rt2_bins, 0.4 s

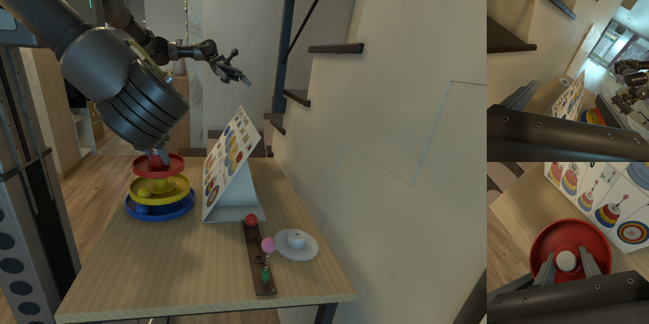R 295 -3 153, 23 39 -89, 86 -50 0, 43. L 554 333 361, 33 -92 -23, -89 -38 24, 110. Camera 439 -721 459, 14 91 -40, 99 -13 6

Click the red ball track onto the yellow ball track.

0 128 129 125 127 128 130 178 128 128 128 128 128 128 0
